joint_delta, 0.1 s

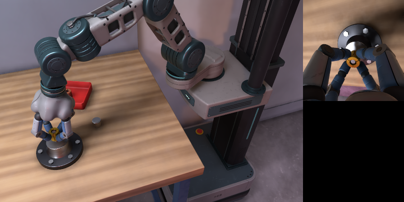R joints -28 6 25 85 13 58 -114, 662 211 90, 21 -4 -98, -55 82 -15, 23, tips 0 -20 157, 22 0 157, 0 22 157, -21 0 157. Torso joints 529. Base. Camera 561 798 704, -23 -69 -68, -95 32 0

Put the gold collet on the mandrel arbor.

R500500503507497490504485t500510495i483501491m499481490r518501492 B500500500
